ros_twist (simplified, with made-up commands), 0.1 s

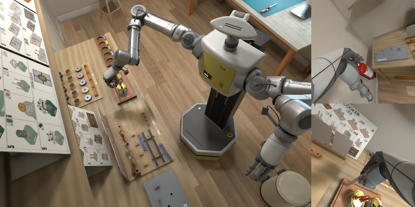R 581 -428 1033, -1 1 -100, 94 -35 -1, 0, tips 17 39 134, 17 63 136, 7 47 70, -11 45 61. L 425 440 1286, 0 0 -100, -97 -26 0, 104, tips 9 10 133, 25 -112 135, 6 -113 136, -11 -113 131. Base. Camera 795 396 2061, -27 -44 -85, -77 63 -8

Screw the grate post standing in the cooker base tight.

right_twist: {linear: {x: 0.004, y: 0.000, z: 0.009}, angular: {x: 0.02, y: -0.06, z: -1.97}}
right_gripper: {position: 0.000}
right_thumb: {thumb_x: -0.001, thumb_y: -0.003, thumb_z: -0.009}
right_index: {index_x: 0.000, index_y: 0.000, index_z: 0.000}
right_middle: {middle_x: 0.000, middle_y: 0.010, middle_z: 0.001}
right_ring: {ring_x: -0.010, ring_y: 0.021, ring_z: -0.007}
left_twist: {linear: {x: 0.000, y: 0.004, z: -0.002}, angular: {x: 0.00, y: 0.00, z: 0.00}}
left_gripper: {position: 0.104}
left_thumb: {thumb_x: 0.000, thumb_y: 0.000, thumb_z: 0.000}
left_index: {index_x: 0.000, index_y: 0.000, index_z: 0.000}
left_middle: {middle_x: 0.000, middle_y: 0.000, middle_z: 0.000}
left_ring: {ring_x: 0.000, ring_y: 0.000, ring_z: 0.000}
cmd_vel: {linear: {x: 0.000, y: 0.000}, angular: {z: 0.00}}
